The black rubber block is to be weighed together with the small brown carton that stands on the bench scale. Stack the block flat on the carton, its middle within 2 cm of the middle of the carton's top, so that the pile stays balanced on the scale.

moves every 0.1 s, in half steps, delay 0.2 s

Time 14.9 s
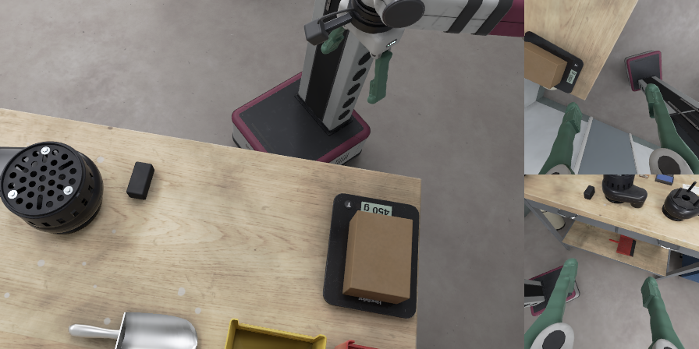C566 R399655447507573432401512504100e446624515 L539642354500600500442500582100e598591348

hold
R500504500 L500504500
R500514500e500516500 L500514500e500516500
R500530500e500532500 L500530500e500528500
R500540500e500540500 L500542500e500540500
R500550500e502544499 L500550500e501552502
R500550500e501544497 L500548500e499552503
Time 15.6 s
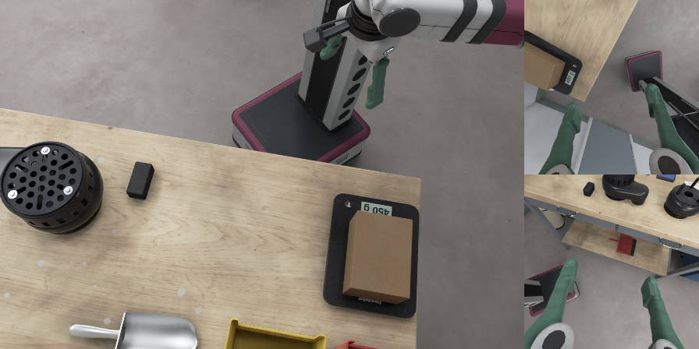C566 R399660447507573432401512504100e446627515 L539647354500600500442500582100e598595349

R500542500e500540500 L500542500e500542500
R500540500e500540500 L500540500e500542500
R500538500e500540500 L500538500e500540500
R500538500e500540500 L500538500e500540500
R500538500e500540500 L500540500e500538500
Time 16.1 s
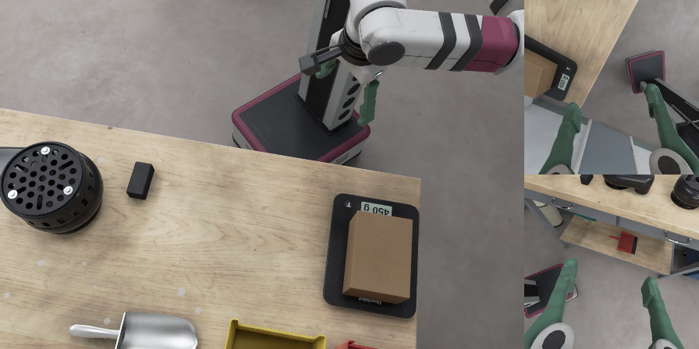C566 R399673447507573432401512504100e446639515 L539659354500600500442500582100e598608349

R500538500e500540500 L500540500e500538500
R500538500e500540500 L500536500e500536500
R500530500e498536501 L500530500e499528498
R500518500e497526503 L500518500e499516498
hold
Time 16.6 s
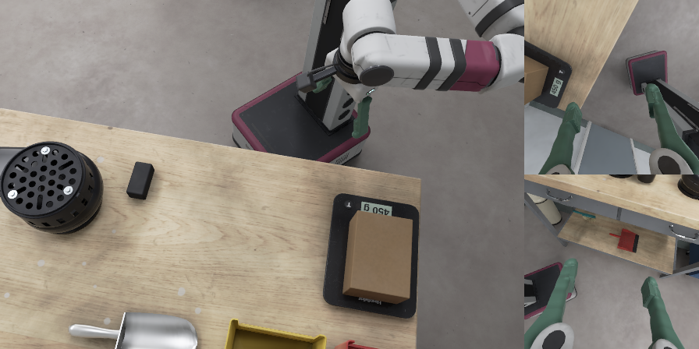C566 R399683447507573432401512504100e446650515 L539669354500600500442500582100e598619349

L501500502
hold
hold
hold
L476502492498496505467
L449502485496492512500
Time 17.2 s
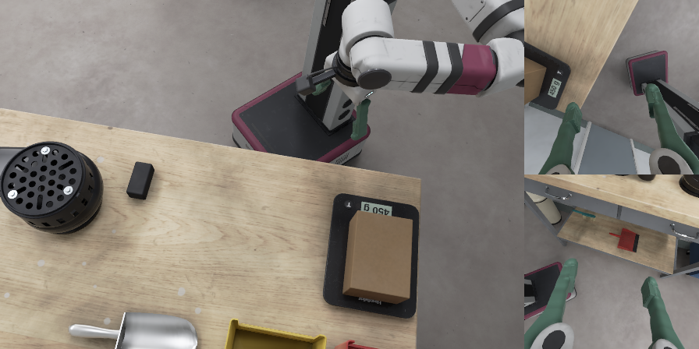C566 R399685447507573432401512504100e445654515 L539671355500600500442500582100e598621348

L427500480495488515500
L411500480494484517500
L402500479492482518500
L402500479492482518500
L402500479494482519500
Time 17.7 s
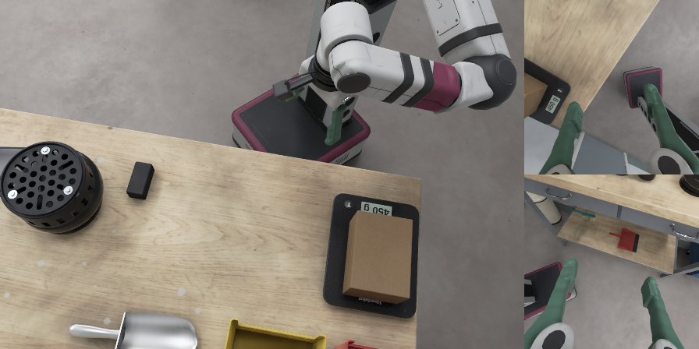C566 R399685446506573432401512504100e446654515 L524672351489599496435496576092e585637347

L402500477494480519500
L402502477496478517500
L402504477499478513500
L402506479500480511500
L402506479501480508500
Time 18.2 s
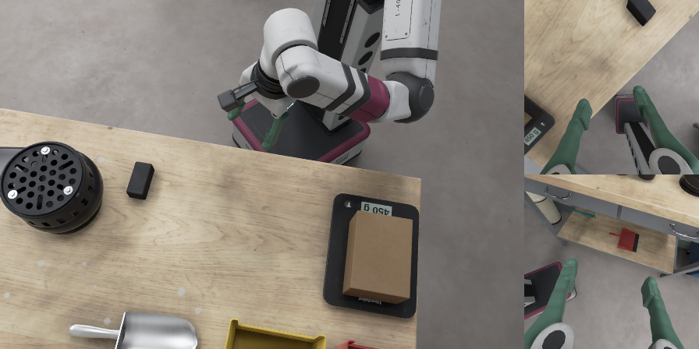C566 R399685447506573432401512504100e446654515 L496672345475596489423487563067e560651350

L404508478502478506500
L406512477503480503500
L406518477503480503500
L411526478502480506500
L421532478502482506500
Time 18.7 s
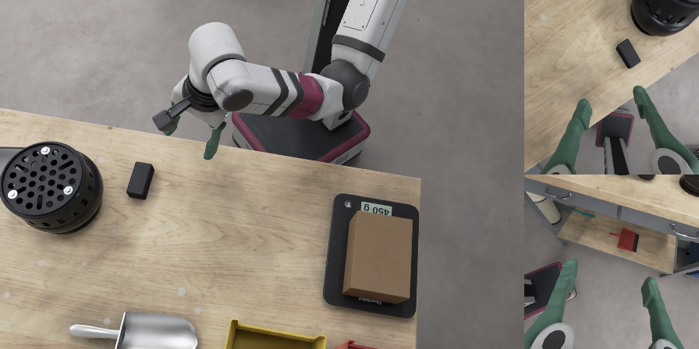C566 R399685447506573432401512504100e446654515 L469674339473595487413482546067e535652356

L437536481501484504500
L456536486499488503500
L475532490499492503500
L491520493
L498506494
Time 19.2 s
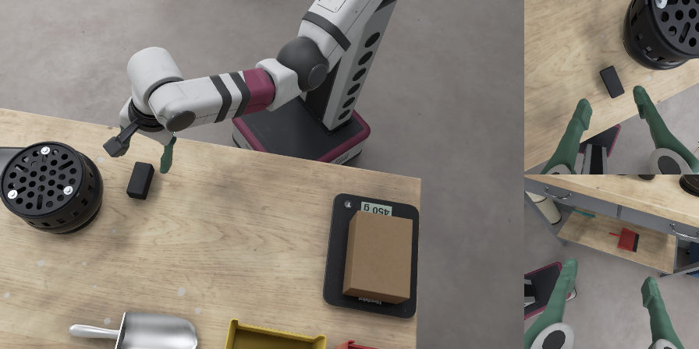C566 R399685447506573432401512504100e446654515 L449683335474595486408479532067e519645361

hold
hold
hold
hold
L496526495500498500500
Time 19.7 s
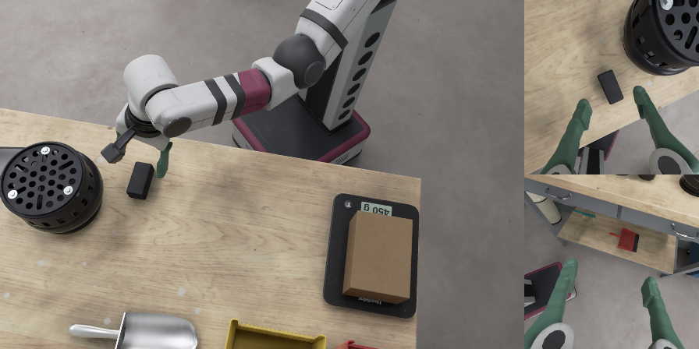C566 R399685446507573432401512504100e446654515 L448686334473595485407478530067e518645362

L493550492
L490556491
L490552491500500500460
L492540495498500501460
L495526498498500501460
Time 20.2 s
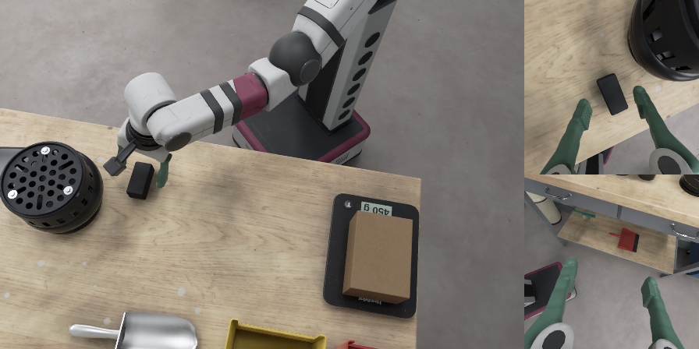C566 R399685446507573432401512504100e446654515 L446696332473595485407479529067e517645363

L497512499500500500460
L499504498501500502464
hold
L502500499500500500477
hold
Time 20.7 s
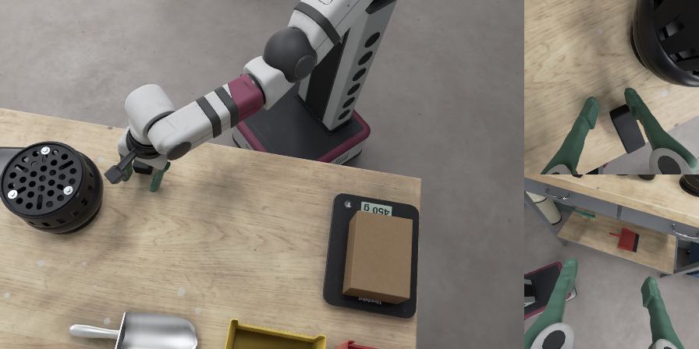C566 R399685447507573432401512504100e446654515 L445701331473595485407478529037e515643364

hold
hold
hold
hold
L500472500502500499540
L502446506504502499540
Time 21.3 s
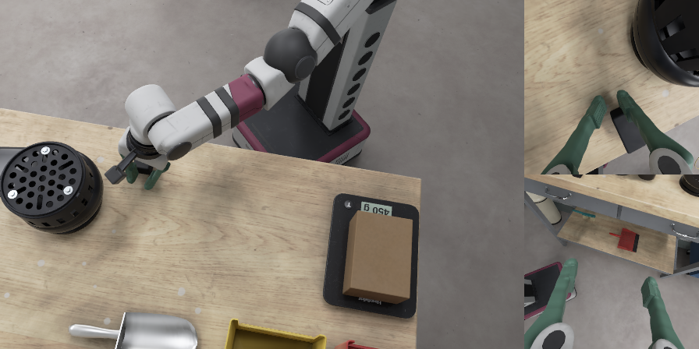C566 R399685447507573432401512504100e446654515 L445701331473595485407478530019e515643364

L509450535506502500540
L516470565508502499540
L516488567506502498540
L511502553506502498537
L505504530
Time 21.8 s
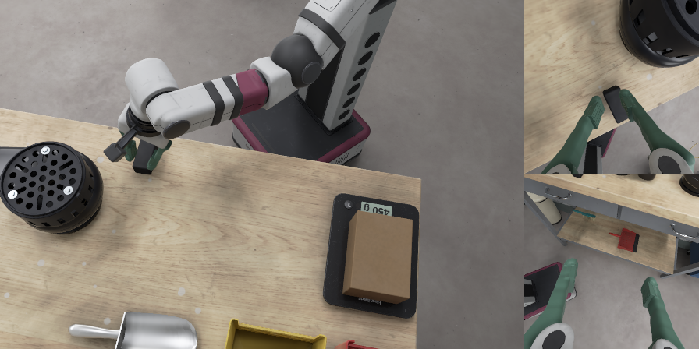C566 R399685446507573432401512504100e446654515 L447691340473596490407477530031e518647364

L502502510
hold
hold
hold
hold
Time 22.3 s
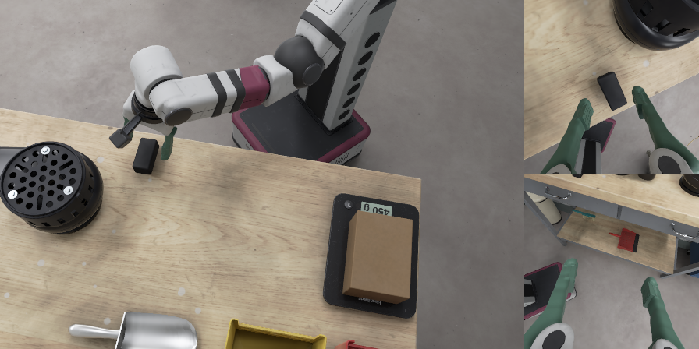C566 R399685446507573432401512504100e446654515 L448691346474596492407477530064e519652367

L497516499
L492534496
L490538497
L493532498500500500460
L495524498
L497516499
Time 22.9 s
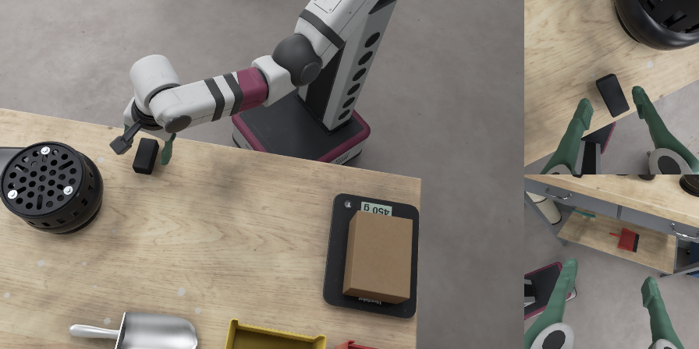C566 R399685446507573432401512504100e446654515 L447697345474596492407478530064e518652368

L500508500
hold
hold
L500500500500500500481
hold
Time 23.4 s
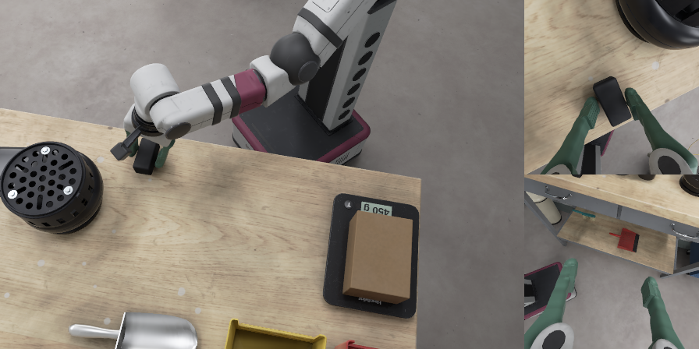C566 R399685447507573432401512504100e446654515 L446701345474596492407478530042e518652369

hold
hold
hold
hold
L502476499
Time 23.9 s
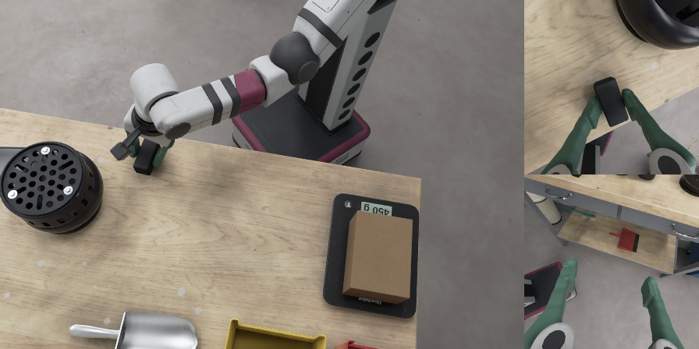C566 R399685447507573432401512504100e446654515 L446701345474596492407477530033e518652369

L506450498
L514428493500496500500
L527418488500492500500
L547418478500484500500
L565426469500474500500
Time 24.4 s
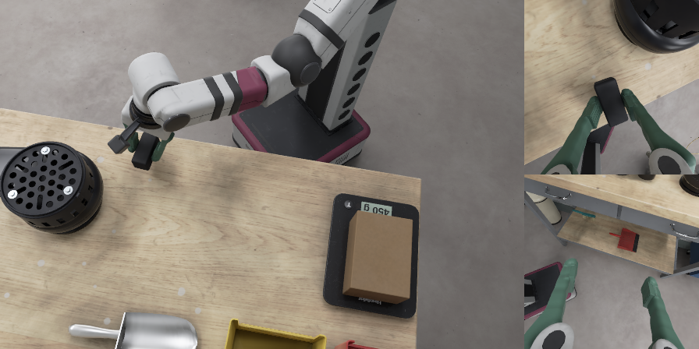C566 R399685446507573432401512504100e446654515 L447692344474596491407477529032e519650366

L580442462502468499500
L589456458502466499500
L590468456501464497500
L590476456501462497500
L589484458502462499500
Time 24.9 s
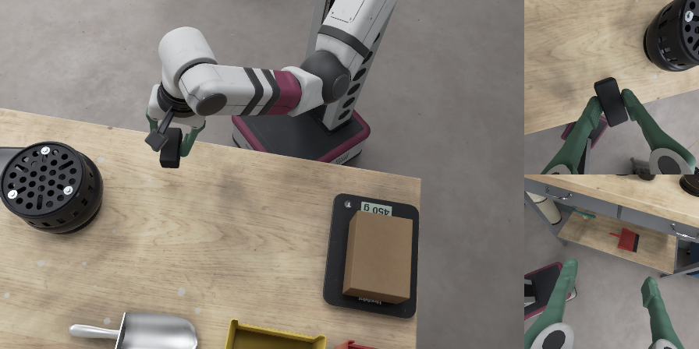C566 R399685447507573432401512504100e446654515 L463674337475596486403476509032e531649356

L589488458500462500500
L589490458499462498500
L585494460501462497500
L583496460502464499500
L583498460500464500500
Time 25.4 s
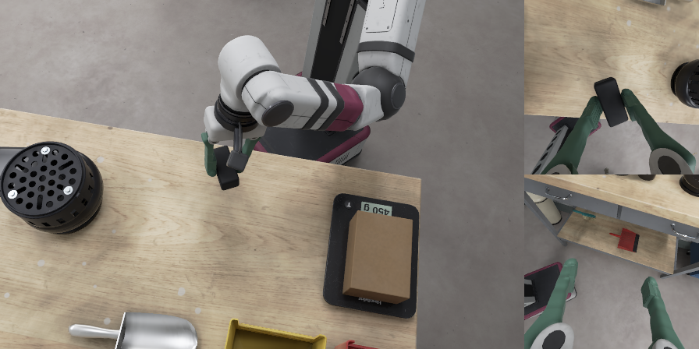C566 R399685446507573432401512504100e445654515 L491669324483596478407476471032e551645347

L586500462500462500500
L588500461500464500500
L589502458499464498500
L589504458499464498500
L593508457500464500500
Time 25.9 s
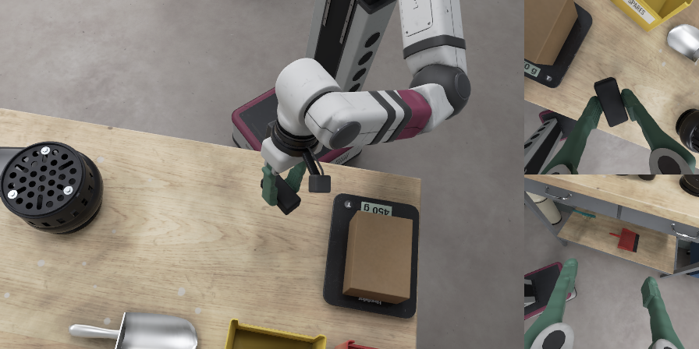C566 R399685446507573432401512504100e446654515 L514668312491596474423477440032e573636343

L595510456500464500500
L597512455500466500500
L595516458500468500500
L582520463499476498500
L567520469499486498500
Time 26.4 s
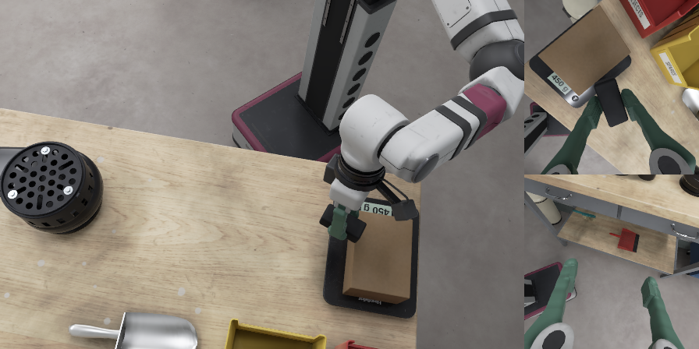C566 R399685446507573432401512504100e446654515 L540671300501596473449477417032e591624345

L547520478
L529518487
L515510494
hold
hold
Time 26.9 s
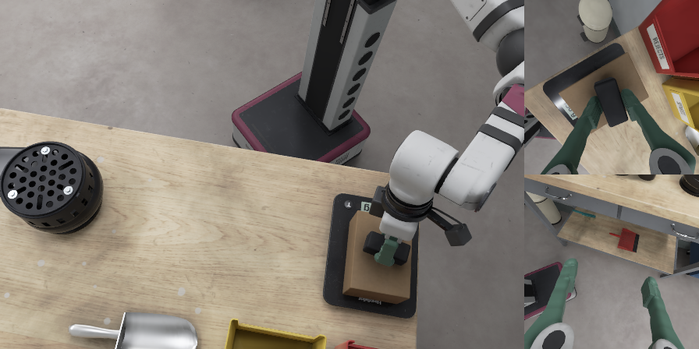C566 R399685446507573432401512504100e446654515 L557676292505596474459478411032e597620348

L498498501
hold
L498502501
L497506503
L497508503
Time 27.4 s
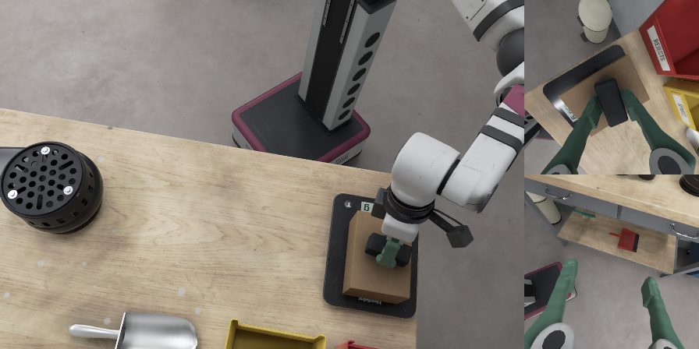C566 R399685447507573432401512504100e446654515 L558677292505596473459478412032e597620348

L496508501
L498508501
L498508501
L500508500
L500498500
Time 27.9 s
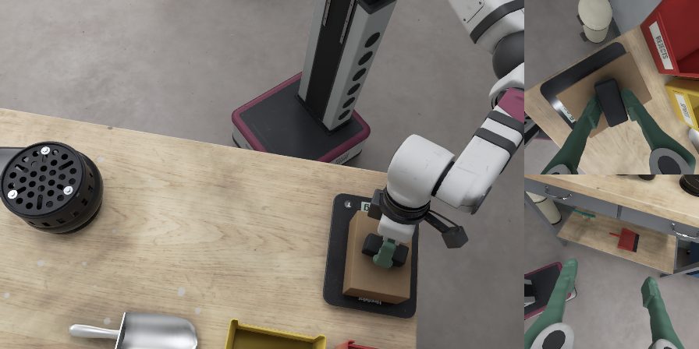C566 R399685446507573432401512504100e446654515 L557679292505596473459478412032e597622348

hold
hold
hold
hold
hold
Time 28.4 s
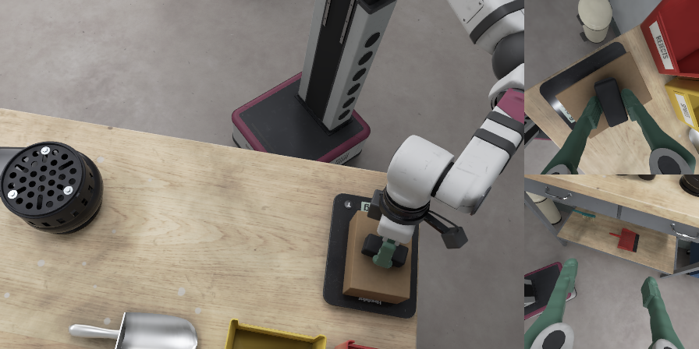C566 R399685446507573432401512504100e446654515 L557679292505596473459478412032e597622348

L500500500500498500520
hold
hold
hold
hold
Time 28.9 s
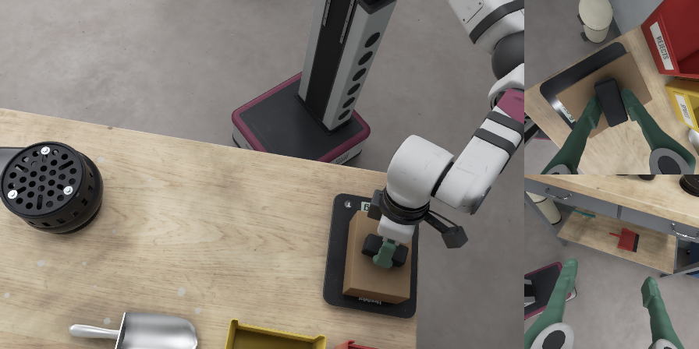C566 R399685446507573432401512504100e446654515 L557679292505596474460478411032e597622348

hold
hold
hold
L499492503500500500540
L498476507500500500540
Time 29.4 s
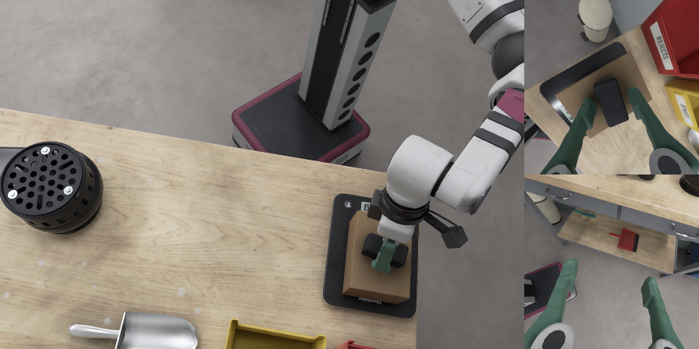C566 R399685447507573432401512504100e446654515 L557679292505596473460478411052e597622348

L500458511500500500540
L499440513500500500540
L497428516500500500540
L497424516500500500538
L497430516
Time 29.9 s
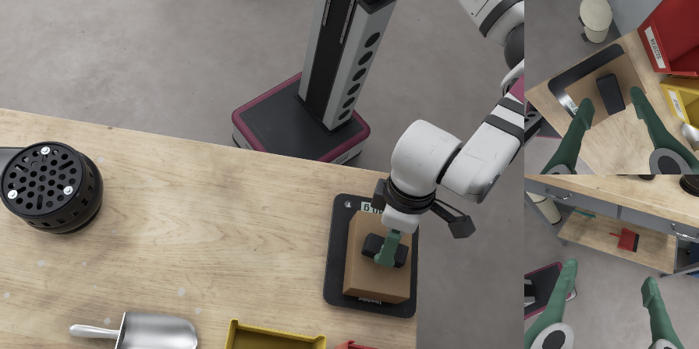C566 R399685446507573432401512504100e446654515 L556670294505596473460477411062e598614348

L499442515
L499462513
L498484507
hold
hold
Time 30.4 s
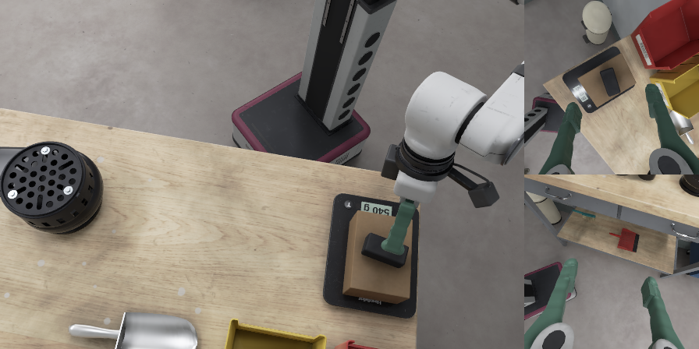C566 R399685447507573432401512504100e446654515 L556654298505596473460477411100e599594350

hold
hold
hold
hold
hold
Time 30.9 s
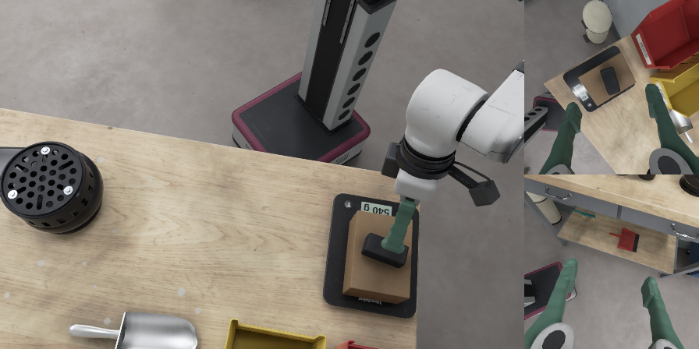C566 R399685446507573432401512504100e446654515 L556653298505596473460477411100e599593350

hold
hold
hold
hold
hold
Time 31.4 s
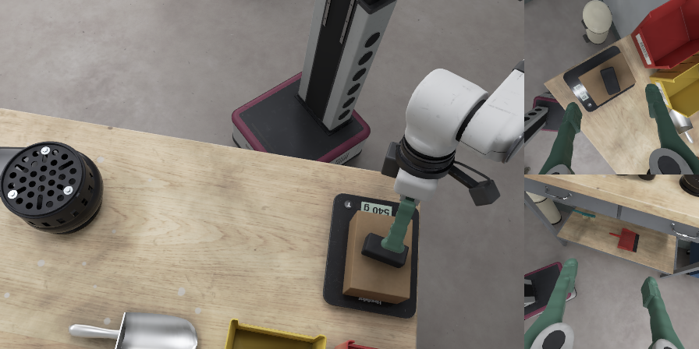C566 R399685447507573432401512504100e446654515 L556653298505596473460477411100e599593350

hold
hold
hold
hold
hold
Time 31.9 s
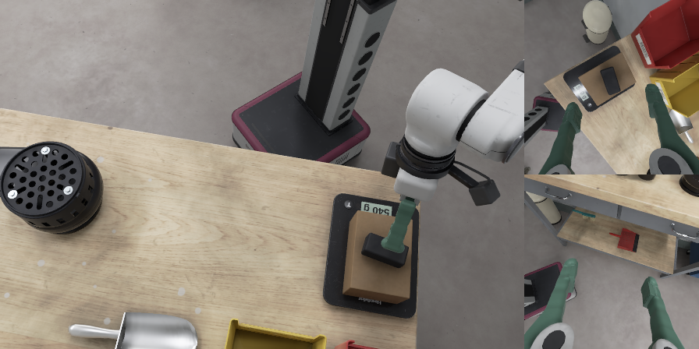C566 R399685447507573432401512504100e446654515 L556653298505596473460477411100e599593350

done
